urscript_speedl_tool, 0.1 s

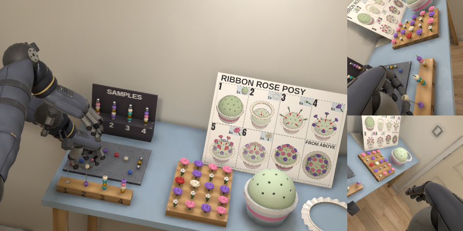R -150 800 1088, 0 100 0, 98 0 17, 96, tips 15 -12 123, 21 106 124, 4 106 125, -13 107 122, -28 104 102. L -131 1073 1291, 0 100 1, -90 0 -44, 2, tips 18 -34 106, 18 -59 108, 7 -44 68, -9 -41 61, -21 -40 55. Camera 1162, 6 56 83, 99 -11 0

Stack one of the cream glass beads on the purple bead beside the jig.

speedl(in_tool([0.000, 0.000, 0.000, 0.00, 0.00, 0.00]), a=5) # right
rq_move(0) # right
set_thumb([0.000, 0.000, 0.000]) # right
set_index([0.000, 0.000, 0.000]) # right
set_middle([0.000, 0.000, 0.000]) # right
set_ring([0.000, 0.000, 0.000]) # right
set_little([0.000, 0.000, 0.000]) # right
speedl(in_tool([0.000, 0.000, 0.000, 0.00, 0.00, 0.00]), a=5) # left
rq_move(255) # left
set_thumb([0.000, 0.000, 0.000]) # left
set_index([0.000, 0.000, 0.000]) # left
set_middle([0.000, 0.000, 0.000]) # left
set_ring([0.000, 0.000, 0.000]) # left
set_little([0.000, 0.000, 0.000]) # left
